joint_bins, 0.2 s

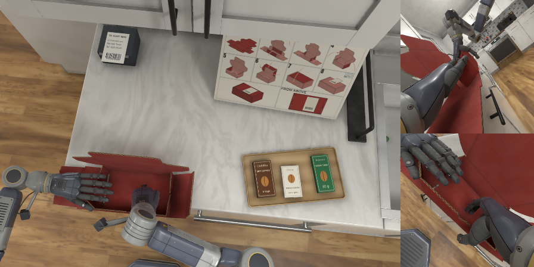R joints 22 68 -77 101 50 -92 57, 449 -18 940, -23 -2 -97, 95 22 -23, 63, tips 15 8 124, 23 87 125, 6 86 125, -10 41 66, -21 39 59. L joints 52 47 -66 63 121 -88 -96, 478 143 908, 2 -67 -75, 5 75 -66, 30, tips 56 -103 75, 26 -144 97, 4 -153 102, -18 -145 97, -40 -123 85. Torso joints 579. Base. Camera 381 -194 1990, 30 3 -95, 11 -99 1

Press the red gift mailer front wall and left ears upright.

128 129 129 129 129 127 128 192 128 128 128 128 128 128 128 128 128 128 128 128 128 128 128 128 128 128 128 128 128 128 74 128 128 128 128 128 128 128 128 128 128 128 128 128 127 127 128 128 128 128
